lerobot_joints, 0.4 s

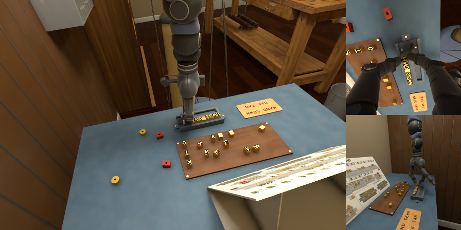R joints -5 110 -72 121 -12 -10 -9, 178 -716 74, 0 0 -100, -31 95 0, 64, tips 0 -16 176, 15 16 179, -15 125 156. Torso joints 884. Base. Camera 353 -1179 528, -34 65 -68, 92 38 -10
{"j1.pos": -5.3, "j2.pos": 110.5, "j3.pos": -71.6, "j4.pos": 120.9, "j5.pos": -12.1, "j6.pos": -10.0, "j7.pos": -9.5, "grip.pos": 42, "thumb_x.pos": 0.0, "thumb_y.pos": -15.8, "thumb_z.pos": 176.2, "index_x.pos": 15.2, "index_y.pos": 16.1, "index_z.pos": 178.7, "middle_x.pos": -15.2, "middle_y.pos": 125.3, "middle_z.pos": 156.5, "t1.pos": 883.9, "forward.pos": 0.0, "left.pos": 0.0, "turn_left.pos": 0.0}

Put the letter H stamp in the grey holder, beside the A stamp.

{"j1.pos": -5.3, "j2.pos": 110.1, "j3.pos": -71.5, "j4.pos": 120.7, "j5.pos": -12.2, "j6.pos": -10.0, "j7.pos": -9.0, "grip.pos": 33, "thumb_x.pos": 0.0, "thumb_y.pos": -8.4, "thumb_z.pos": 173.1, "index_x.pos": 15.2, "index_y.pos": 5.0, "index_z.pos": 174.5, "middle_x.pos": -15.2, "middle_y.pos": 126.6, "middle_z.pos": 155.5, "t1.pos": 884.0, "forward.pos": 0.0, "left.pos": 0.0, "turn_left.pos": 0.0}
